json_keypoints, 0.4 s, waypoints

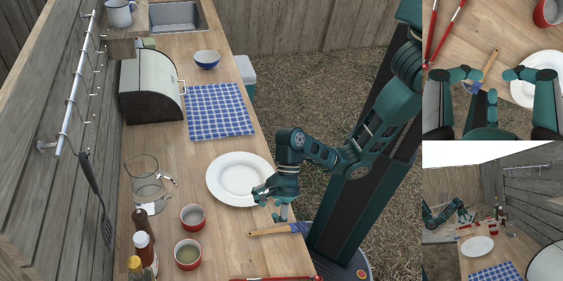R 377 -190 146, 16 -14 -98, -69 -72 -1, 38, tips 0 -27 136, 23 14 136, -23 14 136. Camera 932 1 996, -57 -43 -70, -59 80 -1
{"arm": {"points": [358.3, -172.5, 263.2, 397.2, -168.9, 146.1, 357.1, -210.6, 145.8], "thumb": [0.0, -27.4, 136.4], "index": [23.5, 13.6, 136.1], "middle": [-23.4, 13.5, 136.2]}}

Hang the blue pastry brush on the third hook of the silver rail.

{"arm": {"points": [355.6, -176.4, 164.1, 376.2, -155.9, 44.2, 335.3, -197.1, 44.1], "thumb": [0.0, -27.3, 136.5], "index": [23.5, 14.1, 136.3], "middle": [-23.4, 14.1, 136.4]}}
